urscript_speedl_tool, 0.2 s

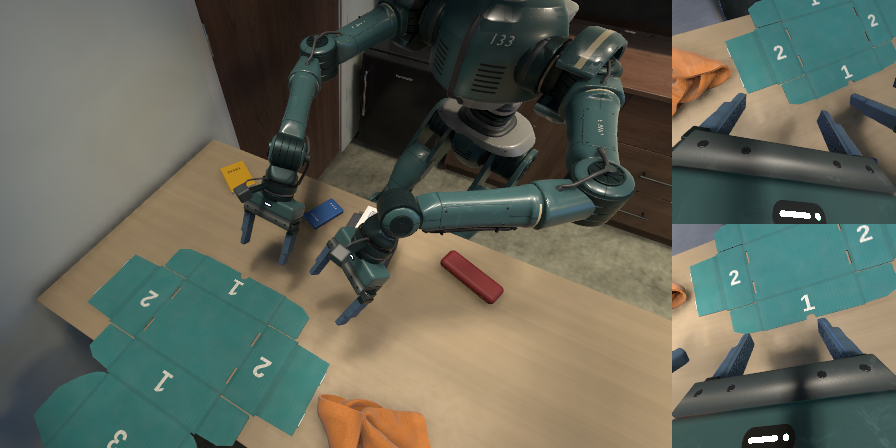R -157 618 387, -29 82 -49, -85 1 52, 90. L -19 593 273, -53 81 -26, -45 0 89, 100. Base. Camera 734, -1 81 59, 100 1 0

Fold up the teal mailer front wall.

speedl(in_tool([0.000, 0.000, 0.000, 0.00, 0.00, 0.00]), a=5) # right
rq_move(46) # right
speedl(in_tool([0.000, 0.000, 0.000, 0.00, 0.00, 0.00]), a=5) # left
rq_move(23) # left
set_base([0.182, 0.077, -0.12])
